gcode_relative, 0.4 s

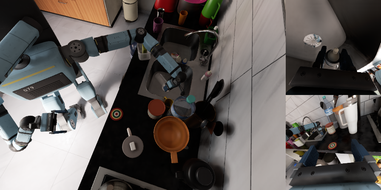R 433 66 1106, 41 91 -7, 89 -42 -18, 94. L 447 762 872, -13 -33 -93, 0 -94 34, 40. Camera 768 356 1871, -33 19 -92, 47 88 1

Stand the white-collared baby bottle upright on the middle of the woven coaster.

T1 G91 G1 X-2.2 Y29.0 Z-22.4 A-0.8 B-2.0 C1.3 S94.0
T2 G91 G1 X0.7 Y-18.8 Z67.5 A-8.4 B-8.5 C-9.9 S33.6
